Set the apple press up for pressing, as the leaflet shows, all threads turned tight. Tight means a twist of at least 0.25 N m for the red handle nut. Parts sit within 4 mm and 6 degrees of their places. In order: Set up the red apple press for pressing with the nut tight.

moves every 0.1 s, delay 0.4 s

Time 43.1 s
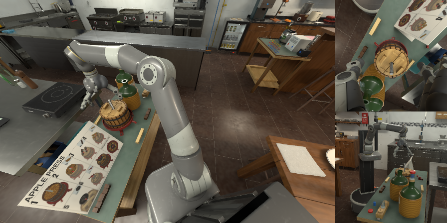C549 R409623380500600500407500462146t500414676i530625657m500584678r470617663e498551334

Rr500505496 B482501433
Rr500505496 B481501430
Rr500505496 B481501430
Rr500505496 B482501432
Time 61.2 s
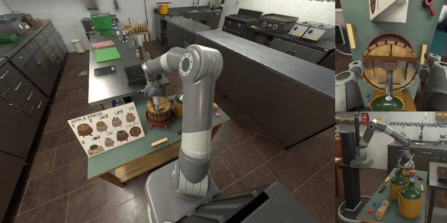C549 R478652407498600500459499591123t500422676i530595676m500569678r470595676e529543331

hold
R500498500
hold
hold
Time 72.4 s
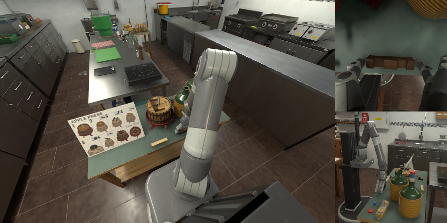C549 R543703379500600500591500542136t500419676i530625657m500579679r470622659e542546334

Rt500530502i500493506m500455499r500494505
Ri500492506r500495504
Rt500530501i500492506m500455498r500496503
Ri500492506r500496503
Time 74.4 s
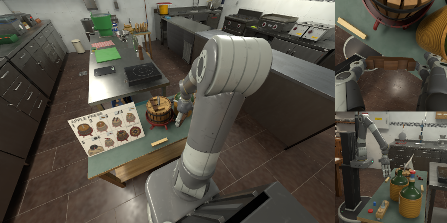C549 R530659380501600501542499591123t500425677i530594676m500571679r470609670e533529301

R464486539500470500500
R464490539500475500500
R467494537501480500500
R472498532501487501500
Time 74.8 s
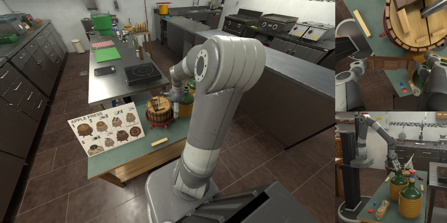C549 R515649394500600500491500600123t500425677i530594676m500571679r470609670e534532309

R478500525501494501500
R486502516501498500500
R492504509500499500500
hold
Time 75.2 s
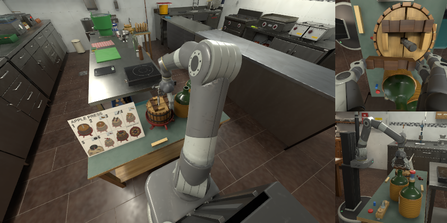C549 R501646409500600500461501592123t500425677i530594676m500571679r470609670e533539324

R500500501501500500500
hold
hold
R500501501500500501500
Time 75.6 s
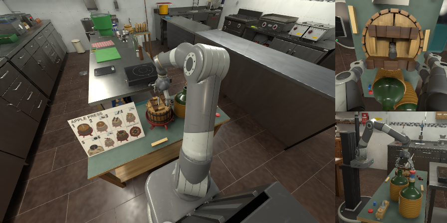C549 R497647414500600499458501591123t500425677i530594676m500571679r470609670e532542330

R501502501500500502500
R501504500
R500507499500501501500
R498510499
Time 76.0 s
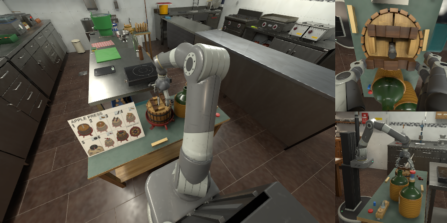C549 R497647414500600500458500591123t500425677i530594676m500571679r470609670e532541329

R498511499
R499510499
R500509500
R500507500
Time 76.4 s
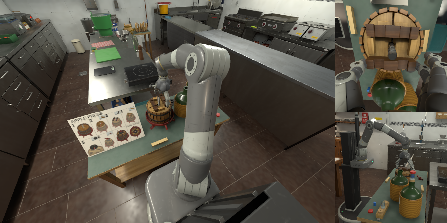C549 R497650414498600500459499591123t500425677i530594676m500571679r470609670e533542330

R500505500
hold
hold
Rt500522502m500466500
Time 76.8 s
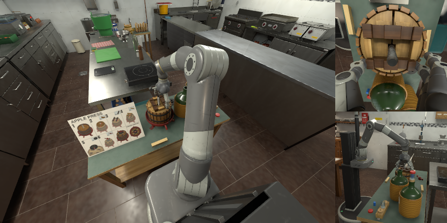C549 R496654414498600500459499591123t500425677i530594676m500571679r470609670e533543332

Rt500507501m500488501
R500499500t500499500m500501500
hold
R500494500t500499500m500501500
R500489499t500498501m500502501
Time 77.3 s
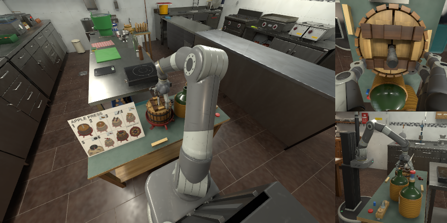C549 R496654414498600500459499591124t500425676i530594676m500572679r470609670e533543332

R500486499t500493500i500509496m500507500r500504497
R498485497500499500500t500493500i500516492m500508500r500508494
R494484490500498500500i500521488m500505499r500512491
R490484481499496500500i500519488m500503499
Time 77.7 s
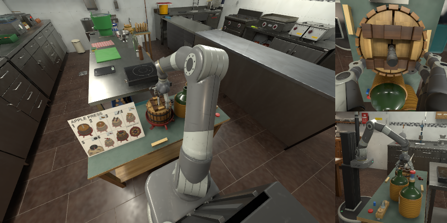C549 R496652414498600500459499591130t500422676i530594676m500575679r470609670e532543331

R486486469499491501500t500499500i500514490r500508493e501487477
R483490459499485501500i500508493
R484498452499478501500
R485507450498472502500i500503497r500502498
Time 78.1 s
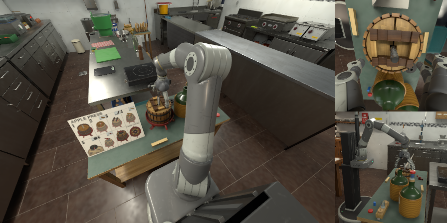C549 R495646411498600500457499590143t500416676i530613666m500582679r470618663e532540327

R490517454497469502500
R494525458497468501500i500505496
R497530462497467501500i500505496
R499533466497466501500i500503497
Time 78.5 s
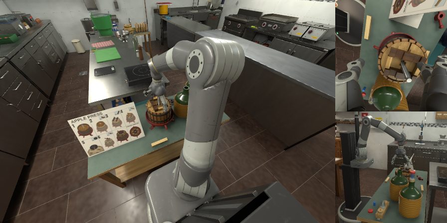C549 R487644390496600498430499571145t500415676i530620661m500583678r470624658e531533312

R502536469497466501500
R503539471497467500500e508507519
R504542472497469499500i500503497
R505544473497471499500
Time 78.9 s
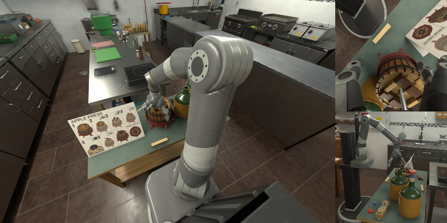C549 R485655374497600493406499534145t500415676i530624657m500583678r470624657e531531309

R505544475498475500500i500504496
R505542478499481500500
R504536482499488500500
R502528486500494500500i500503497
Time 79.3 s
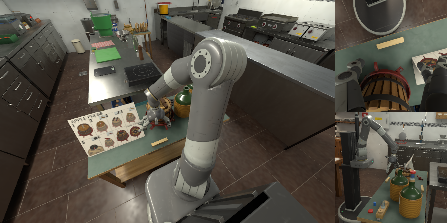C549 R487676360503599488402500479145t500415676i530622660m500583678r470624657e534536320

R502519492500498500500
R501511496i500503497
R500505499
hold
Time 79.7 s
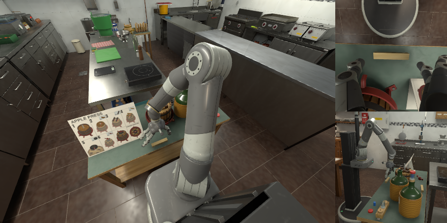C549 R489692352506599487409500459145t500415676i530622660m500583678r470624657e532542330

hold
Ri500503497
hold
R500500500
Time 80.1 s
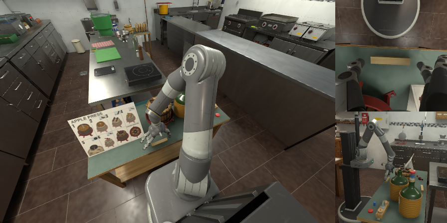C549 R489695351506599487409500459145t500415676i530621660m500583678r470624657e531543332

R500503500i500503497
R500507500
R500511501i500503497
R500516501i500503497
R499517500501499500500i500503497
R500513500i500503497
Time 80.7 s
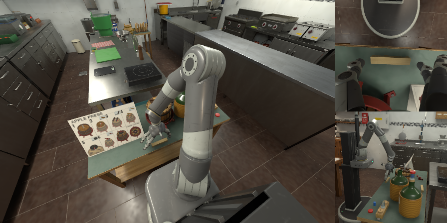C549 R489696351506599487409500459145t500415676i530619662m500583678r470624657e531544333

R500508499t500508500i500508493m500492500
Rt500511500i500508493m500489500
Rt500507500m500497500
Rt500505501i500503497m500491502r500498502
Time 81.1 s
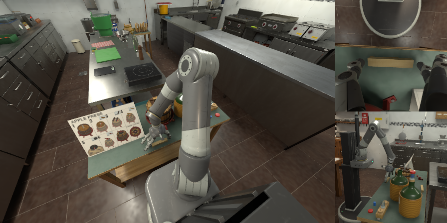C549 R489703351506599487409500458145t500415676i530617664m500583678r470624657e528548338

Rt500514503i500499500m500473503r500493506
Rt500527502i500496503m500456500r500493506
Rt500529502i500494504m500457499r500492506
Rt500531501i500495503m500456498r500492506
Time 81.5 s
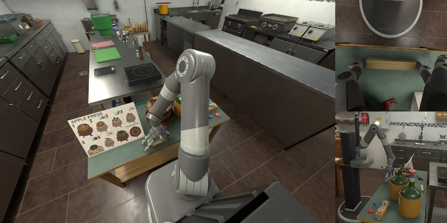C549 R489704351506599488409500458129t500424677i530621661m500576678r470624657e527549339

Ri500497502m500455498r500492506
Rr500492505
R500498500t500528501i500502498m500456498r500492505
R500494500t500527501m500458499r500492505
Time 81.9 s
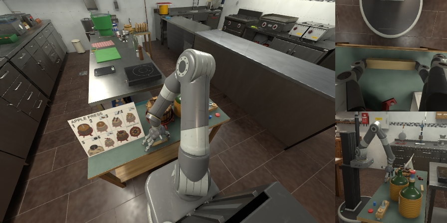C549 R489704351506599488409500458123t500425677i530610669m500572680r470616664e527548339

R500485502t500525501i500503498m500459499r500492505
R500475504t500524501m500461499r500493504
R500465509m500462500r500496502
R499457515t500523502m500463500
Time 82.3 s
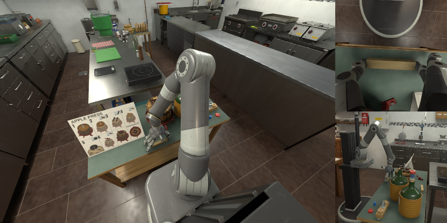C549 R489704351506599488409500458123t500426677i530605672m500572679r470607670e527548338

R499450518t500526502m500458499r500498500
R499446519t500529501m500455498r500498501
R500445520r500497501
R500445522e503489474
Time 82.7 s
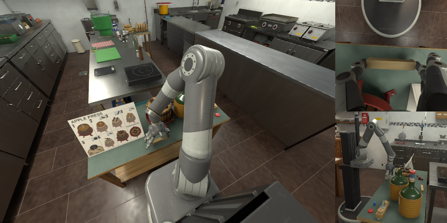C549 R489693353506599488409500458123t500426676i530604673m500572679r470599675e531543331

R501448526
R502451532
R502459540
R502468548
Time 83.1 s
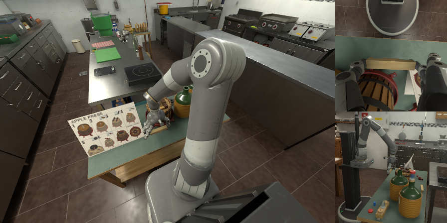C549 R488667362505599488409500458123t500425676i530604673m500572679r470596676e534533313

R503479551
R503490549
R503498543
R502504535
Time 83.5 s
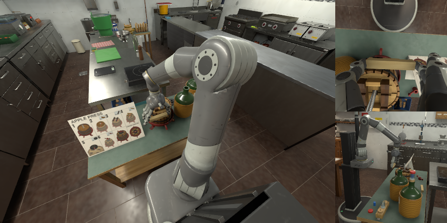C549 R489647378505599488409500458123t500425676i530605673m500572679r470595676e536534315

R501506524
R501506514
R501504507
hold
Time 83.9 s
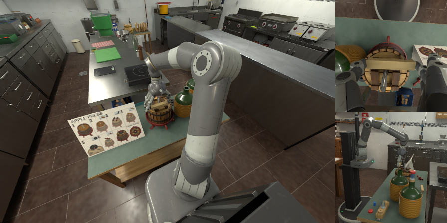C549 R490643397505599487409500458123t500425676i530605673m500572679r470595676e537542329

hold
hold
R499501500
R499502500
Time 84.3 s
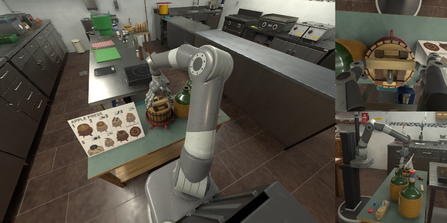C549 R490645403506599487409500458123t500425676i530605672m500572679r470595676e537544333

R499504500
R499506500
R500508499
R500508499
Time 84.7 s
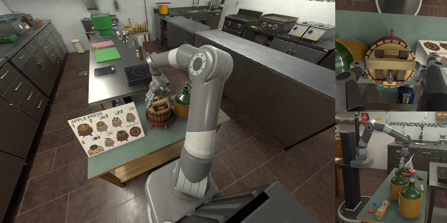C549 R490646403506599488409500458123t500425676i530605672m500572679r470595676e537544333

R500508500500500501500
R500508500
R501506500
R500503500
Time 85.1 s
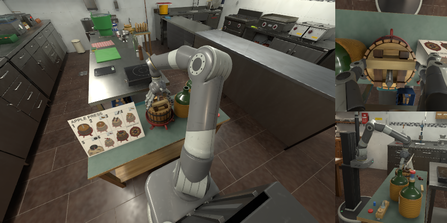C549 R490648403506599488409500458123t500425676i530605672m500572679r470595676e537545334

R500501500
hold
hold
Rt500515502i500502499m500477502
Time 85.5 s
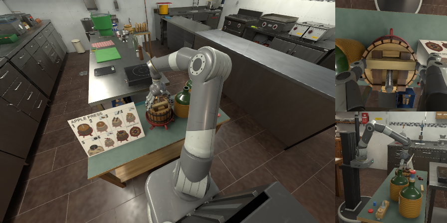C549 R490651403505599488409499458123t500425676i530605672m500572679r470595676e537546335

R500500500t500499500i500501500m500500501
Rt500498500m500501500
R500499500t500499500
R500495500t500499500m500501500
R500490500t500498500i500502499m500503500r500502499
R500486501t500492501i500509494m500508500r500515492
